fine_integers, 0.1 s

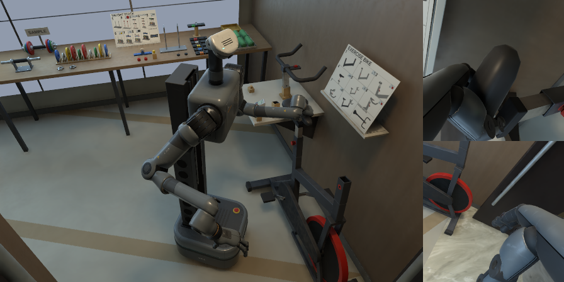R 266 -501 894, 0 0 -100, 96 29 0, 96, tips 17 -13 122, 29 106 123, 6 107 125, -18 107 121. L 448 433 896, -30 38 -88, -86 -51 7, 10, tips 16 -25 121, 24 -50 121, 6 -54 121, -16 -80 120. Base. Camera 420 -1100 2011, -25 70 -66, 95 32 -3
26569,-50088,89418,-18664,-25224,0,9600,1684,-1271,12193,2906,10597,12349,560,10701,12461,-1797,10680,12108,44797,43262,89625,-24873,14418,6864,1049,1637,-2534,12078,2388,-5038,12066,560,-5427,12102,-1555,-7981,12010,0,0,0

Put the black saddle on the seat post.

26550,-50099,89413,-18663,-25226,-4,9600,1682,-1266,12195,2905,10593,12351,560,10697,12462,-1797,10676,12109,44782,43163,89121,-24856,14404,6930,0,2203,-6417,10583,2187,-3121,11155,560,-4796,11825,-1765,-7348,11940,7,0,-2
